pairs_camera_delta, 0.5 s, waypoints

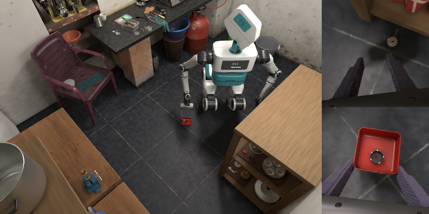R 272 121 2351, 3 92 39, -100 0 7, 90. L 1038 103 2347, 31 65 69, -30 76 -58, 50. Base. Camera 2040, -5 -62 -79

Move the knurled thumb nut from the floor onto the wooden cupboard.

R: position x=+0 y=+0 z=+0 grip=-3 | L: position x=+21 y=+55 z=-11 rotation rx=-1.5 ry=+16.6 rz=+11.6 grip=-7 | base forward=+0 left=+0 turn_left=+0.0
